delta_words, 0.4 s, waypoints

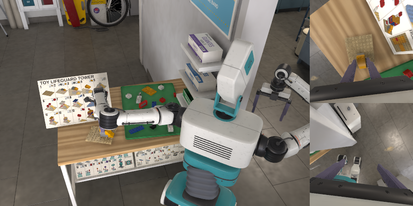R 598 943 1070, 0 100 0, 89 0 -46, 128. L -284 1176 1190, 0 100 0, 15 0 99, 39. Base. Camera 1246, 1 64 77, 100 -2 0

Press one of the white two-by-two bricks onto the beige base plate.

R right 0 L right 14 up 25 away 14 cw 2 close 1 B500500500
